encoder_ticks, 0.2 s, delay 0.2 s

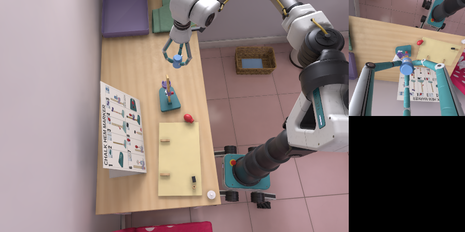R joints 82 72 -72 128 91 -95 -21, 472 -317 1173, 8 4 -100, 23 97 6, 32, tips 0 -22 198, 19 12 199, -20 12 199. Torso joints 525. Camera 438 299 2063, 4 -37 -93, -100 -6 -2
2975,2862,1227,3501,3086,965,1810,32,0,-22,198,19,12,199,-20,12,199,525

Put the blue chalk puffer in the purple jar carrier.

2886,2854,1185,3345,3016,1044,1469,50,0,17,181,-34,-18,167,33,-19,166,525
